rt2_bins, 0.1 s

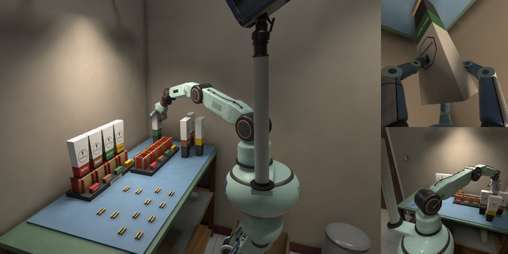R 713 -490 228, 61 -31 -73, 79 26 55, 63, tips 0 -50 146, 27 16 144, -30 19 144. Base. Camera -100 1114 693, 31 -91 -29, -95 -32 1

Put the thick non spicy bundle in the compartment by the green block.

0 128 128 128 127 128 126 169 128 128 128 128 128 128 128 128 128 128 128 128
